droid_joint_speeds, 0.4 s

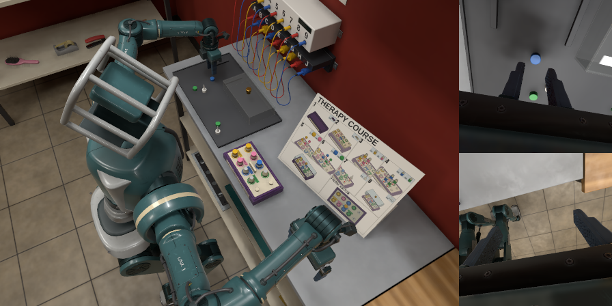R joints 18 117 -7 109 119 -92 14, 321 -453 1048, 0 0 -100, 0 -100 0, 110. L joints 107 68 -116 83 -82 81 -166, 473 462 875, 0 0 -100, 2 -100 0, 33. Torso joints 319. Base. Camera 20 -622 1937, 25 50 -83, 89 -45 0

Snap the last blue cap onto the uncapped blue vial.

[0.01, 0.00, -0.01, 0.00, 0.00, 0.00, 0.00, 0.00, -0.21, -0.03, -0.02, -0.03, -0.03, -0.23, 0.00, 0.70, 0.000, 0.000, 0.000, 0.000]
